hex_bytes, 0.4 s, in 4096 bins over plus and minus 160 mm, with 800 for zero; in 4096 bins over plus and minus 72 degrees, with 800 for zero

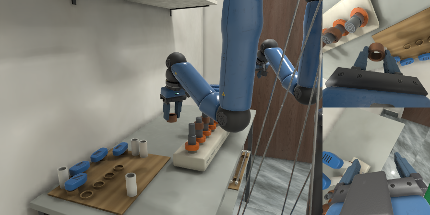R 476 229 1398, -14 71 69, 98 0 19, 94. L 29 313 1007, -10 98 18, -88 0 -47, 41. Base. Camera 542, -1 27 96, 100 5 0

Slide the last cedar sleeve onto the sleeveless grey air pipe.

80080080080080080000099050D7B88107F8880A6C800800800
